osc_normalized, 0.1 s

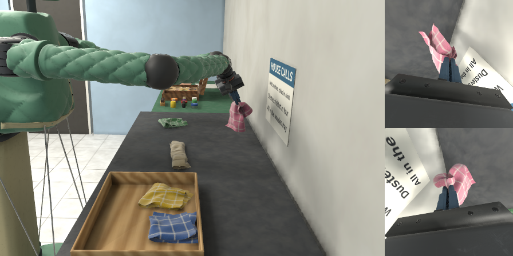R 935 150 1076, 43 27 -86, -89 -6 -46, 3. L 932 232 1078, 47 -22 -85, 88 5 47, 3. Base. Camera 720 -1458 1431, 0 96 -29, 100 0 2

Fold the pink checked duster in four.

[0.004, 0.119, -0.008, 0.000, 0.004, -0.021, 0.93, 0.015, 0.119, -0.009, -0.001, -0.002, -0.019, 0.93, 0.000, 0.000, 0.000]
